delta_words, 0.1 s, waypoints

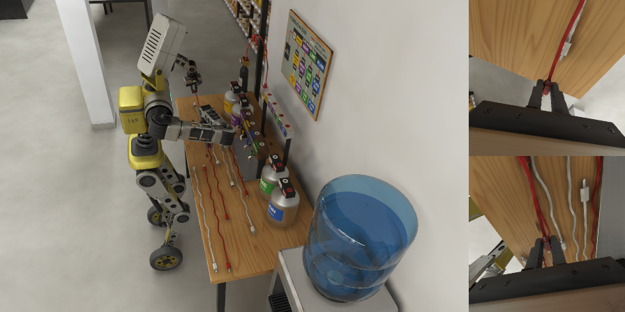R -94 1240 1464, 8 99 -14, 98 -5 17, 16. L -227 1242 2027, 3 98 20, -92 11 -37, 16. Base. Camera 1321, 3 67 74, 100 -4 0

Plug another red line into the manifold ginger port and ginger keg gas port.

R right 39 up 45 away 4 tipaway 12 cw 5 tipright 2 close 16 L right 41 up 45 near 2 tipnear 7 ccw 10 tipright 11 close 16 B500500500
